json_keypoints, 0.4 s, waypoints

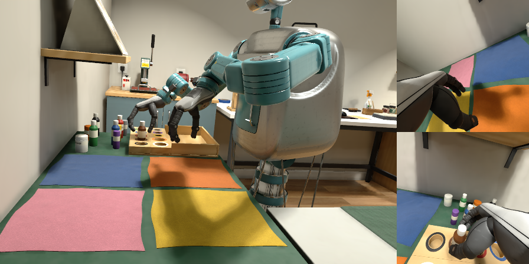R 504 -99 875, 15 44 -88, 94 -34 -1, 48, tips 15 15 125, 21 79 125, 4 78 125. L 402 203 930, 0 0 -100, -82 -57 0, 60, tips 15 -10 124, 21 -85 125, 4 -84 125. Base. Camera 570 1006 1131, -24 -94 -22, -97 23 9
{"right": {"points": [485.1, -151.9, 981.1, 471.5, -87.1, 875.3, 535.7, -110.2, 874.9], "thumb": [15.1, 15.3, 124.7], "index": [21.3, 78.5, 125.0], "middle": [4.2, 78.5, 125.2]}, "left": {"points": [401.6, 202.8, 1050.0, 369.0, 180.3, 929.9, 434.4, 225.8, 930.0], "thumb": [14.9, -9.7, 124.4], "index": [20.9, -84.5, 125.3], "middle": [4.3, -84.3, 125.3]}, "base": [0.0, 0.0, 0.000]}

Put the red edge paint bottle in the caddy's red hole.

{"right": {"points": [492.3, -181.0, 1026.3, 479.7, -113.6, 921.8, 545.4, -137.3, 922.0], "thumb": [15.1, 14.3, 124.7], "index": [21.2, 78.9, 125.5], "middle": [4.4, 78.7, 125.1]}, "left": {"points": [401.6, 202.7, 1050.0, 368.9, 180.2, 929.9, 434.4, 225.8, 930.0], "thumb": [15.1, -9.7, 124.4], "index": [20.9, -84.7, 125.3], "middle": [4.3, -84.1, 125.3]}}
